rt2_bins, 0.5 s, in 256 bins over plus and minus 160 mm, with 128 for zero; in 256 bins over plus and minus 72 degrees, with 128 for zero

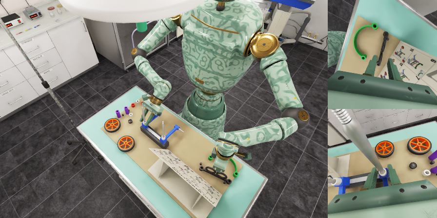R 534 -74 101, 73 0 -68, 1 -100 0, 30. L 482 366 128, -1 7 -100, 96 26 1, 30. Base. Camera 878 424 958, -44 -44 -78, -69 73 -2

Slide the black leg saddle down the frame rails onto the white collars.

0 100 120 139 128 131 130 184 128 127 109 128 128 128 186 128 128 128
